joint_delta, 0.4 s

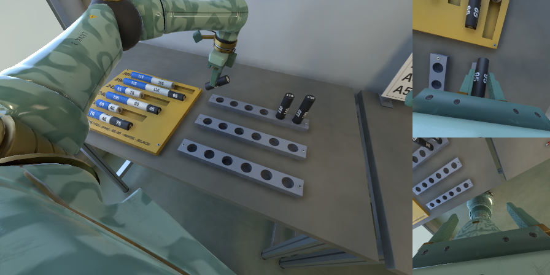R joints 138 29 -93 101 -95 122 -148, 399 -100 354, 0 0 -100, 0 -100 0, 110. L joints 106 39 -106 65 125 -107 -16, 601 361 101, -5 18 -98, 97 25 0, 29. Torso joints 292. Base. Head 38 52. Camera 144 46 470, 49 38 -79, 61 -79 0

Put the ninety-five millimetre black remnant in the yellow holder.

L495480432481439424541471 B500500500 E500500
